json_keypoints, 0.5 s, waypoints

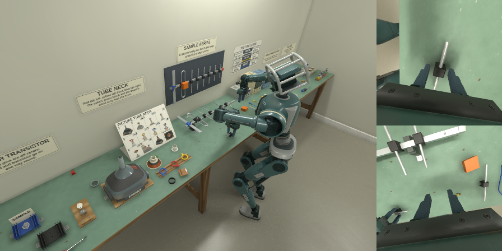R 341 -323 185, 0 0 -100, -37 -93 0, 40. L 319 -5 30, 0 0 -100, 93 -37 0, 44. Base. Camera 63 1354 1113, 35 -72 -60, -90 -44 1
{"right": {"points": [340.7, -323.2, 305.3, 351.8, -295.0, 185.4, 329.4, -350.8, 185.2]}, "left": {"points": [318.8, -5.1, 150.3, 349.0, -16.8, 30.3, 289.3, 7.1, 30.2]}, "base": [0.0, 0.0, 0.000]}

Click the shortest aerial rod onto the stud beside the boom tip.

{"right": {"points": [340.7, -323.2, 305.6, 351.8, -294.9, 185.6, 329.3, -350.8, 185.5]}, "left": {"points": [319.0, -4.7, 146.4, 336.4, -11.4, 26.5, 302.6, 2.1, 26.3]}, "base": [0.0, -0.1, 0.000]}
